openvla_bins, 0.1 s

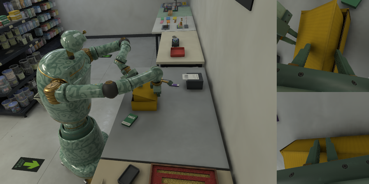R 137 11 1266, 17 59 79, -8 81 -58, 16. L -9 -29 1267, 53 84 10, -78 44 44, 59. Base. Camera 805, -9 -82 -57

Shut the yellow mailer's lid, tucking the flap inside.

128 128 128 128 128 128 37 128 128 127 130 120 140 137 128 128 128
